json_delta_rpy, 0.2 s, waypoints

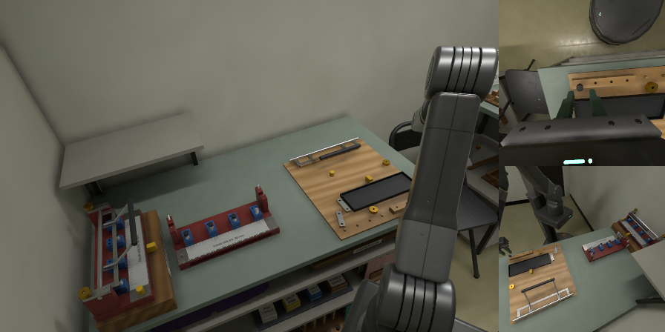R 85 -547 92, 1 0 -100, 59 81 1, 28. Base. Camera 107 386 851, 47 -62 -63, -84 -54 -10

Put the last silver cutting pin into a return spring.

{"arm": {"position": {"x": -5.0, "y": -3.4, "z": -10.7}, "rotation": {"roll": -0.2, "pitch": 0.3, "yaw": 0.0}}, "base": {"forward": 0.0, "left": 0.1, "turn_left": 0.0}}
